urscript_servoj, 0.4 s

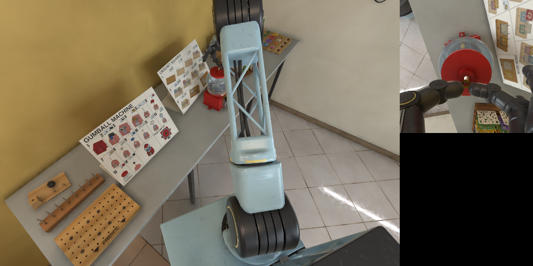R joints 14 50 -13 66 11 65 -43, 854 -291 278, 1 0 -100, 96 28 1, 7, tips 0 -17 158, 30 100 173, 0 14 160, -30 100 174. Torso joints 625. Base. Camera 9 175 919, 56 -23 -80, -38 -93 0
servoj([0.2378, 0.8686, -0.2204, 1.1440, 0.1916, 1.1379, -0.7420])
rq_move(243)
set_thumb([0.000, -0.017, 0.158])
set_index([0.030, 0.100, 0.173])
set_middle([0.000, 0.014, 0.160])
set_ring([-0.030, 0.100, 0.174])
set_torso([0.625])
set_base([0.000, 0.000, 0.0000])

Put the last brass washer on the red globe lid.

servoj([0.2383, 0.8778, -0.2183, 1.1495, 0.1924, 1.1203, -0.7428])
rq_move(255)
set_thumb([0.000, -0.015, 0.156])
set_middle([0.000, 0.010, 0.158])
